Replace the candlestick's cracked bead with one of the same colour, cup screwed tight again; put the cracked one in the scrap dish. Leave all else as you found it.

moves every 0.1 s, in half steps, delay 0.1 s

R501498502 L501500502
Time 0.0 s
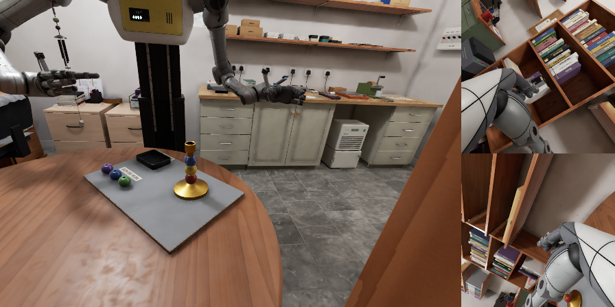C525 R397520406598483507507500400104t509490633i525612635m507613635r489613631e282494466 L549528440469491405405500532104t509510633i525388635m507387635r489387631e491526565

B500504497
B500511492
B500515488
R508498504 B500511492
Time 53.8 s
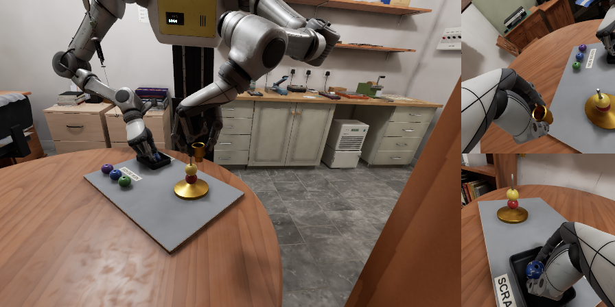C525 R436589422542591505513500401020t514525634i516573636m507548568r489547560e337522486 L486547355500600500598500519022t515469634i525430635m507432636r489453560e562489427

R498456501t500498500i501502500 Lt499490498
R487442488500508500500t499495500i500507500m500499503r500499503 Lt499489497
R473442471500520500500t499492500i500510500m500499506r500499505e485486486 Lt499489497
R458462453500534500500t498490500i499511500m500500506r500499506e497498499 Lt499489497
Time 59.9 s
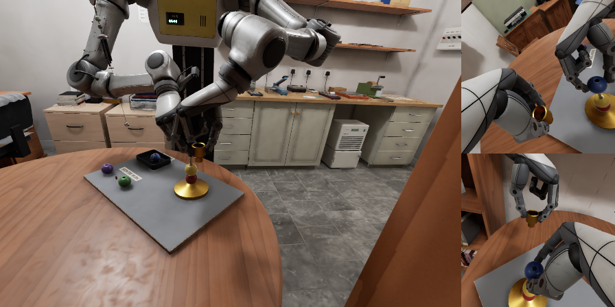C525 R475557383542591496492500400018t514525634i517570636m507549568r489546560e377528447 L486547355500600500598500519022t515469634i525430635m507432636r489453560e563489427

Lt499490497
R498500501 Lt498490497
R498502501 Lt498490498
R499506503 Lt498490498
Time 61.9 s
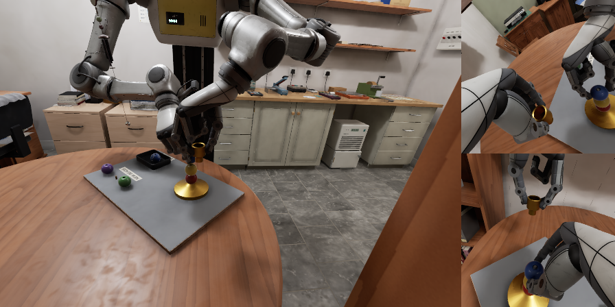C525 R475567383542591497492500400018t514525634i517570636m507549568r489546560e377530450 L486547355500600500598500519022t515469634i525430635m507432636r489453560e563489427

R499510503 Lt498490497
Lt498490497
Lt498490497
Lt498490497
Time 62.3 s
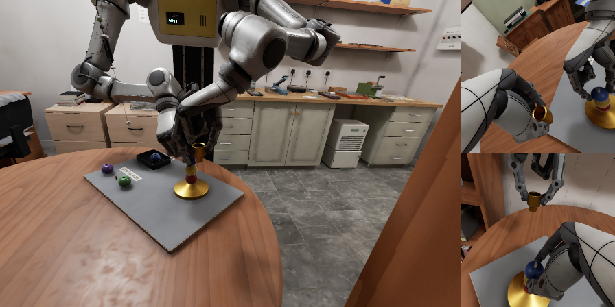C525 R475568383542591497492500400018t515526634i517571636m507549568r489546560e377530451 L486547355500600500598500519022t515469634i525430635m507432636r489453560e563489427

R499498503 Lt498490498
Lt498490498
Lt498490498
Lt498490497
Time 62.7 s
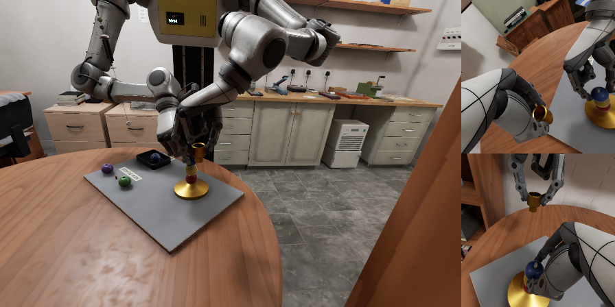C525 R475568383542591497492500400018t515526634i517571636m507549568r489546560e377530451 L486547355500600500598500519022t515469634i525430635m507432636r489453560e563489427

Lt498490497
R499498503 Lt498490497
Lt498490497
Lt498490497
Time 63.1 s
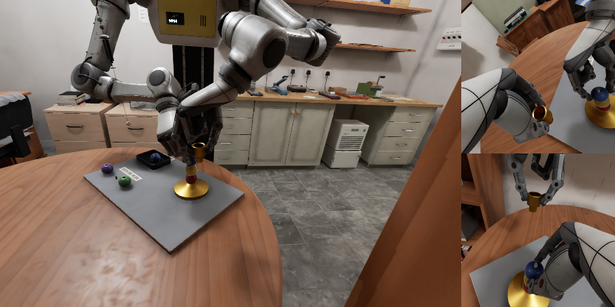C525 R475568383542591497492500400018t515526634i517571636m507549568r489546560e377530451 L486547355500600500598500519022t515469634i525430635m507432636r489453560e563489427

Lt498490498
Rt501508499i501490497 L498498505500494500500t498490498
R500500500500502500500t500502500i500498500 L495498517499474498500t498490498
Rt500499500i500501500 L491498529499452498500t498490497
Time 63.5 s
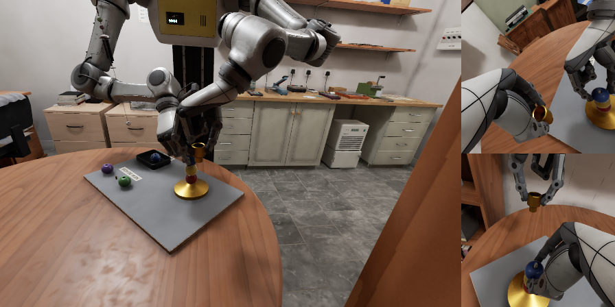C525 R475568383542591497492500400018t514526634i517571636m507549568r489546560e377530451 L486547355500600500597500524022t515469634i525430635m507432636r489453560e563489427

L487498541500426500500t498488497
R499502503499502498500t500499500i500501500 L483500548500408500500t499487496i499508497m500505498e496586567
R496514501499502490500 L480498552498400501500t499485495i499509497e467606569
R494528502498500482500t499497500i500504500 L480496552498398501500t499485496m500506498
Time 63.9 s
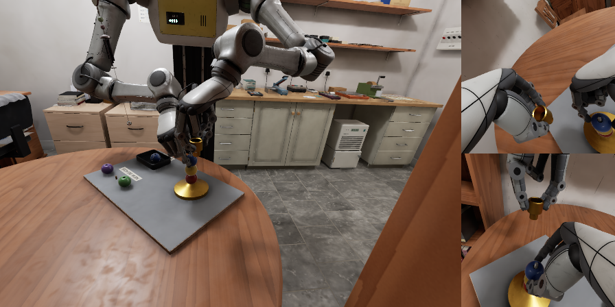C525 R476569383543590496490501400021t514524634i516573636m507549568r489546560e378531451 L483547364500600501569499573022t515469634i525430635m507432635r489453560e566500438

R492542503500500475500t499494500i500508499m500499505r500498504 L480496552497398499500t499485496
R492550503500500468500t499495500m500499506r500499506 L478498552499398498500t499485496
R492552503499500466500t500498500m499500506r500499506 L480500552499398498500t499485496
R493552505498500469500t500501500m499500506r500499506 L482502551501400497500t499485496
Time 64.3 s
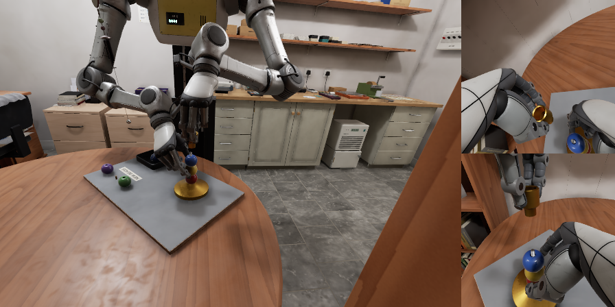C525 R475578383560580496491502400029t513518634i516580635m507547573r489545565e375534459 L479547374498600500500500600021t515469634i525430635m507433635r489453560e551521450

R495542504497500473500t500502500m500500506r500499505 L484508544501400497500t499485496e373540512
R495534504498500477500m500499504 L487514534501408496500t499485496e379526512
R497524503499500485500m500500502 L491520524502434495500t499485496e392524525
R499516504t500501500m500500501r500500501 L495522515503460497500t499485496e414522534
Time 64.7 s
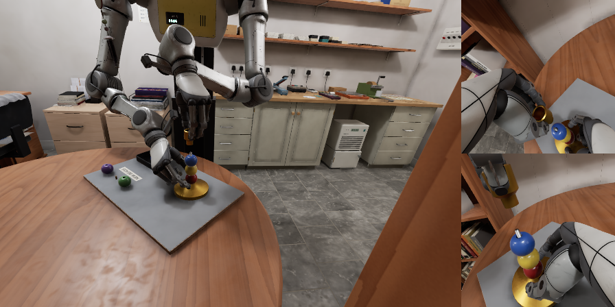C525 R474587383573568496492503400028t514520634i516581635m507547579r489544570e376537469 L477549382499600499436500577021t515469634i525430635m507433635r489453560e526531455

R501512504 L500524511t499485496e452514525
R503510501500500500500 L500520506501496497500t499485496e485504512
Ri500499500 Lt499485496
Rt500502500i500498500 Lt499485496
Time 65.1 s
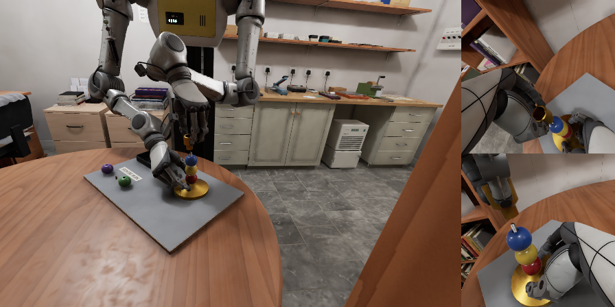C525 R474588383575566496492503400027t514521634i517581635m507547580r489544571e377538471 L476553384500600500427500569021t515469634i525430635m507433635r489453560e515534460

Rt500506499i500494499m500500499r500500499 Lt499485496
R501510502t501511499i501490499m500500496r500500497 Lt499485496
Rt501511499 Lt499485496
Rt501511499m500500497r500500497 Lt499485496
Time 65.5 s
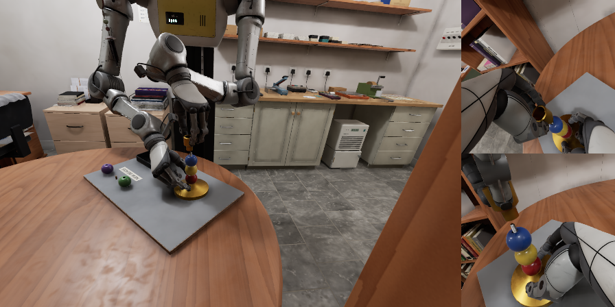C525 R474588383575566496492503400027t514521634i517580635m507547577r489544569e377538471 L476553383500600500427500569021t515469634i525430635m507433635r489453560e514534460

Rt501509499i500492499m500500497r500500497 L504498501t499485496
Rt500506499i499494499m500500497r500500497 Lt499485496
Rt500505499i499496499m500500497r500500497 Lt499485496
Rt500504500r500501498 Lt499485496
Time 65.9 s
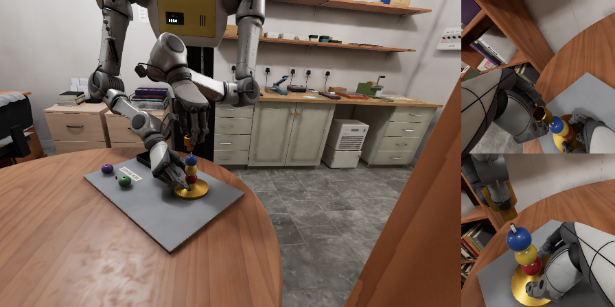C525 R474588383575566496492503400027t514521634i517580635m507547573r489544565e377538471 L476553383500600500428500569021t515469634i525430635m507433635r489453560e515534460

Rt500503500i499498500m500500501r500501500 Lt499485496
Rt500504500i499497500r500500502 Lt499485496
L503502501t499485496
Rt500503500m500500501 L503506503t499485496
Ri499498500m500500502r500500501 L503508503t499485496
Ri499499500r500500502 L503510501t499485496
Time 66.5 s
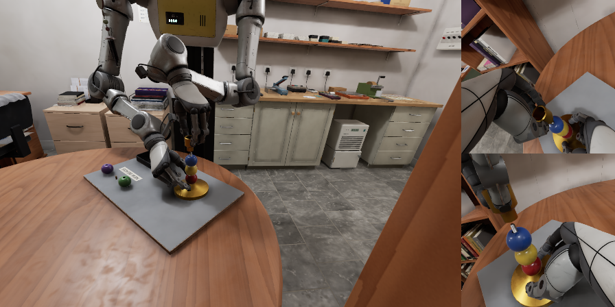C525 R474588383575566496492503400027t514520634i517580636m507547574r489544566e377538470 L477554384500600500428500569021t515469634i525430635m507433635r489453560e515534461

Rt500502500m500500502 L503510501t499485496
Rm500500502 L503510501t499485496
Rr500500501 L503510501t499485496
Rm500500501 Lt499485496
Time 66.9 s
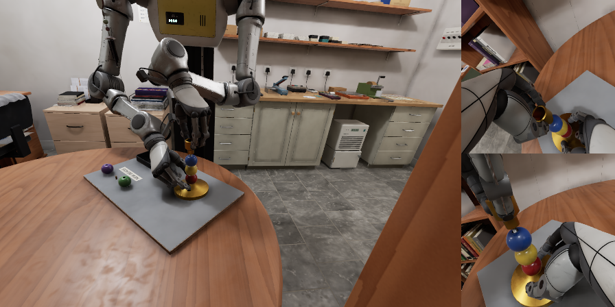C525 R474588383575566496492503400027t514520634i517580636m507547577r489544568e377538470 L477556384500600500428500569021t515469634i525430635m507433635r489453560e515535462

Rm500500501r500499501 L501502502t499485496
Ri499500500 Lt499485496
R501510502r500500501 Lt499485496
Lt499485496
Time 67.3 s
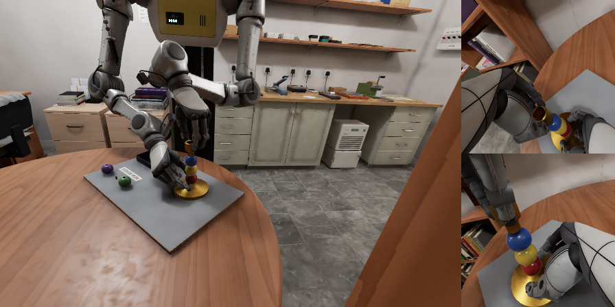C525 R474588383575566496492503400027t514520634i517580636m507547578r489543569e377538470 L477557384500600500428500569021t515469634i525430635m507433635r489453560e515535462

L502500499500502500500t499485496
Rm500500501 L502502499500506500500t499485496
Rt500501500 L502502499500514500500t499484496i499508498
L502502499501526502500t499484496
L501502497501554502500t499484495e570498501
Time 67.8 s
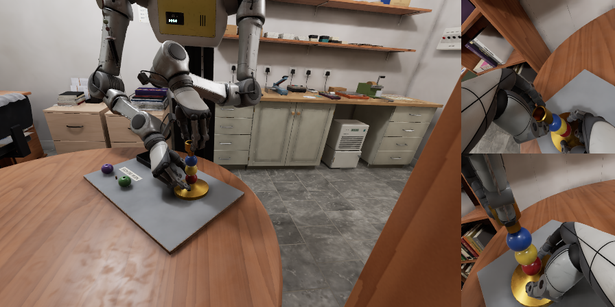C525 R474588383575566496492503400027t514521634i517580636m507547579r489544570e377538470 L477558384501600500431501573021t515469634i525430635m507433635r489453560e517535462

L503502497500586500500t499484495
L501502497500604500500t499484495e630474495
L501502496501606502500t499484495m500504498
L499502496501606502500t500484495
